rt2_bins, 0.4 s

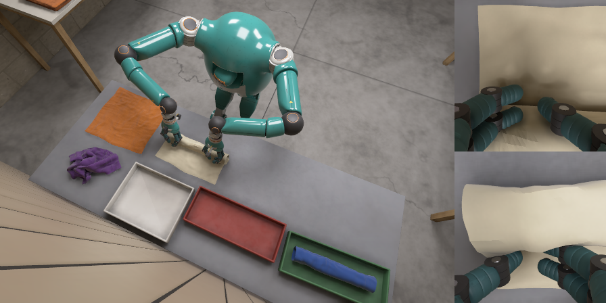R 535 -135 40, 26 0 -97, 0 100 0, 13, tips 0 -16 146, 12 15 147, -12 14 146. L 534 93 43, 26 -1 -97, -2 -100 0, 13, tips 0 16 145, 12 -15 147, -12 -14 147. Base. Camera 929 320 1116, -39 -15 -91, -40 91 2

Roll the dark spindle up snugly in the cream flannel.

0 131 128 125 128 128 128 229 128 128 128 128 128 128 128 128 128 131 128 124 128 128 128 228 128 128 128 128 128 128 128 128 128 128 128 128
